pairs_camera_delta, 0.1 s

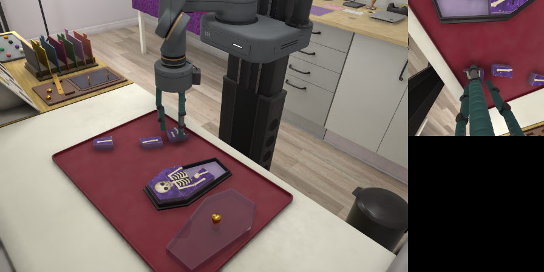R -86 -29 936, -4 80 60, -45 52 -73, 55. Camera 585, 4 -80 -60

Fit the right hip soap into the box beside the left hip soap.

position x=+0 y=+6 z=+5 rotation rx=+0.0 ry=-0.2 rz=-0.1
